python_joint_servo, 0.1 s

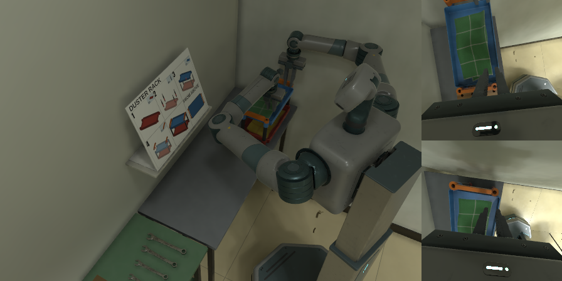R joints 81 56 -84 83 86 -88 97, 651 -456 209, 0 1 -100, -94 -33 0, 22. L joints 74 -6 -78 82 67 -81 13, 579 -249 212, 12 -32 -94, -94 -33 -1, 19. Torso joints 783. Base. Camera -320 914 1474, 53 -45 -72, -66 -75 -1
right.servo_j([1.421, 0.984, -1.461, 1.457, 1.495, -1.541, 1.698])
right.gripper.move(0.022)
left.servo_j([1.286, -0.100, -1.362, 1.427, 1.161, -1.414, 0.232])
left.gripper.move(0.019)
torso.move(0.783)
base.move(0.000, 0.000, 0.000)

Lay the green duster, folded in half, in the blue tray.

right.servo_j([1.457, 0.997, -1.451, 1.505, 1.513, -1.587, 1.734])
right.gripper.move(0.053)
left.servo_j([1.326, -0.080, -1.351, 1.481, 1.199, -1.443, 0.267])
left.gripper.move(0.059)
torso.move(0.784)
